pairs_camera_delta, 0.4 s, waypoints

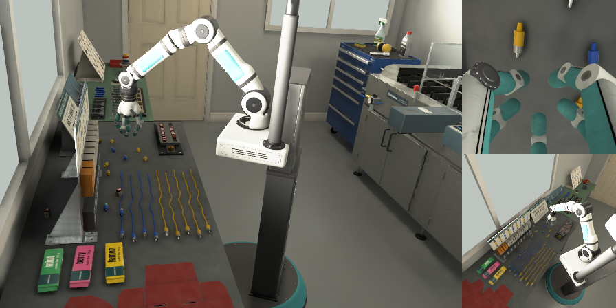R -463 -104 2014, -8 90 43, -85 -29 45, 44, tips 0 -30 147, 28 -9 147, 18 24 146, -18 24 147, -29 -9 147. Base. Camera 883, 8 -90 -42

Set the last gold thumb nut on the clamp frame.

position x=-55 y=-7 z=+5 rotation rx=+3.2 ry=-37.8 rz=-17.6 grip=-1 thumb thumb_x=+0 thumb_y=+0 thumb_z=+0 index index_x=+0 index_y=+0 index_z=+0 middle middle_x=+0 middle_y=+0 middle_z=+0 ring ring_x=+0 ring_y=+0 ring_z=+0 little little_x=+1 little_y=+1 little_z=+0 | base forward=+0 left=+1 turn_left=+0.0
